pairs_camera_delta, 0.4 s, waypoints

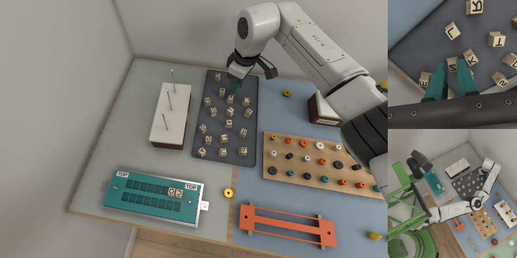R 144 -145 624, 0 43 90, -58 73 -35, 21. Base. Head 11 64. Camera 1349, 0 -43 -90

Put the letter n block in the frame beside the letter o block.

position x=+0 y=+8 z=+14 rotation rx=+0.0 ry=+0.0 rz=-0.1 | base forward=+0 left=+0 turn_left=+0.0 | head pan=+0.2 tilt=-0.1
